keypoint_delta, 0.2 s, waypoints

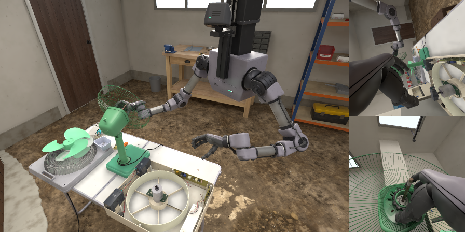R -358 636 1076, -11 8 -99, -68 -73 1, 49, tips 15 2 124, 24 89 126, 5 43 72, -11 40 64, -27 38 58. L 108 718 786, -82 47 -33, 40 7 -91, 75, tips 15 -2 124, 25 -92 125, 5 -92 125, -15 -92 121, -37 -91 108. Base. Camera 1021, -2 53 85, 100 3 0

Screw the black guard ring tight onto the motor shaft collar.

R492487500496529510528517492t500501500i500500500m500500502r500500500l500500501 L499500500502500496499499504t500501500i500500500m500500500r500500500l500500500 B500500500
